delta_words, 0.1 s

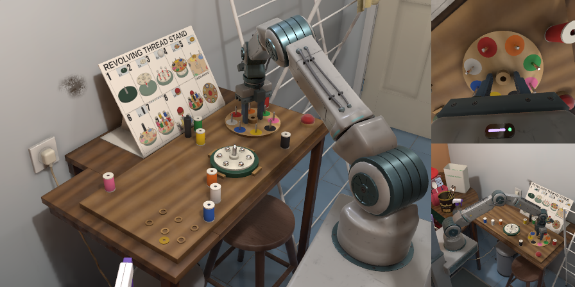R 123 760 1333, 1 100 -1, 88 -1 48, 46. Camera 1580, 0 54 84, 100 0 0

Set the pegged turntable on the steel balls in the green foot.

R down 1 near 1 tipaway 0
